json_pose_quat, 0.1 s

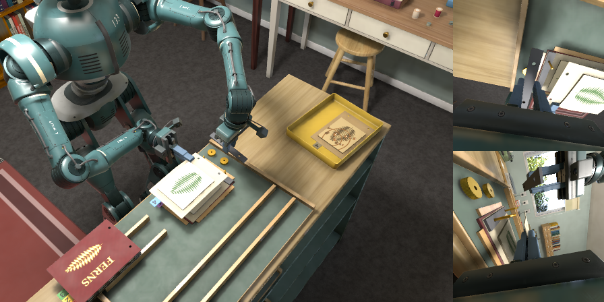R 471 -18 78, 100 -1 7, -7 0 100, 2. L 551 75 118, -17 0 -98, 0 -100 0, 20. Base. Camera 1084 -568 1085, -42 49 -76, 76 64 0
{"right": {"position": [0.471, -0.018, 0.078], "rotation": [0.518, 0.484, 0.483, 0.514], "gripper": 0.002}, "left": {"position": [0.551, 0.075, 0.118], "rotation": [0.002, -0.996, -0.002, 0.088], "gripper": 0.020}, "base": [0.000, 0.000, 0.000]}

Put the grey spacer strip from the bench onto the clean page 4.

{"right": {"position": [0.471, -0.016, 0.078], "rotation": [0.519, 0.481, 0.483, 0.516], "gripper": 0.005}, "left": {"position": [0.551, 0.076, 0.118], "rotation": [0.002, -0.996, -0.002, 0.087], "gripper": 0.017}}
